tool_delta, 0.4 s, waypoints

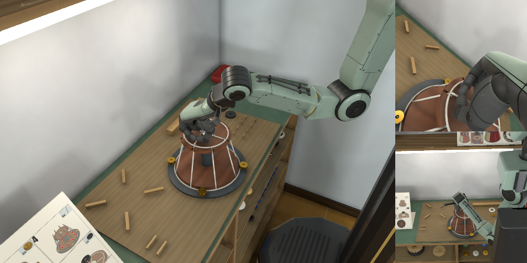R -31 604 692, 3 100 4, -86 1 51, 0, tips 22 47 129, 25 62 131, 8 54 76, -14 52 67. Base. Camera 779, -3 63 77, 100 5 0

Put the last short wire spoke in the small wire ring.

R500500509500500501500t501506497i501495497m500500500r500500500 B500500500
